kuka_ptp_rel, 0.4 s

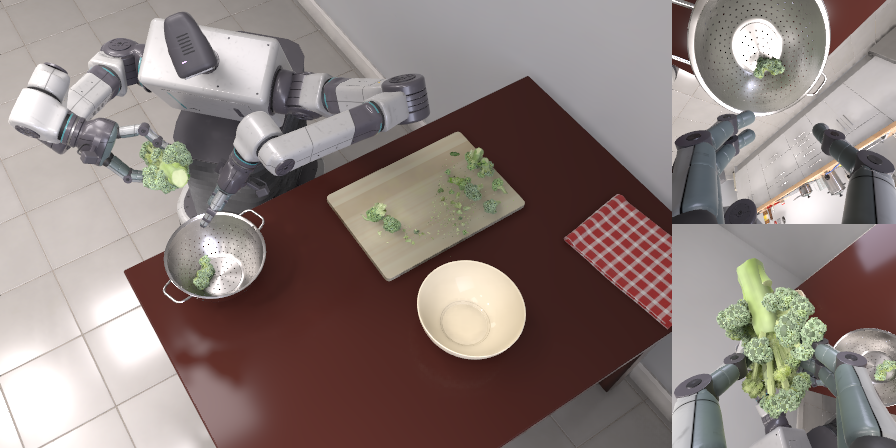R joints 130 4 -31 65 104 -89 132, 681 95 481, -6 91 -42, 51 -33 -79, 43, tips 0 -40 145, 12 18 147, -12 23 146. L joints 0 124 53 106 -51 64 38, 621 155 253, 38 -43 -82, 91 4 41, 63, tips 0 40 145, 12 -40 147, -12 -40 146. Torso joints 28. Camera 1453 614 1587, -54 -11 -83, -23 97 2

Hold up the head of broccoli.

R: GRIP(27.9)
L: PTP_REL {A1 1.70, A2 -5.25, A3 0.47, A4 -1.63, A5 6.98, A6 -0.72, A7 5.98}
L: GRIP(63.4)
